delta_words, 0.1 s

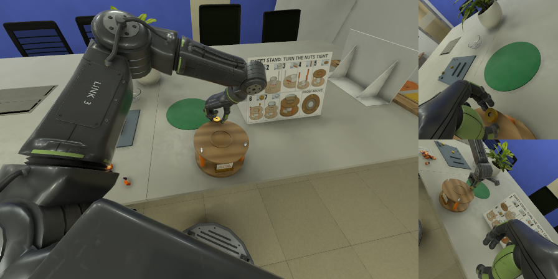R 436 166 191, 1 100 -3, -63 2 77, 36, tips 15 21 125, 23 72 125, 6 73 125, -10 40 66, -22 39 60. L 31 379 422, -1 100 -2, 87 0 -50, 30, tips 15 -24 124, 24 -69 125, 7 -69 125, -10 -40 66, -22 -40 59. Base. Head 20 50. Camera 510, 0 77 64, 100 0 0

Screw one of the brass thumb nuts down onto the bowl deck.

R right 0 tipaway 0 open 1t500500500i500500500m500500500r500500499l500500500 L away 1 cw 1 close 7t500497500i500504500m500505500r500500500l500500500 B500500500
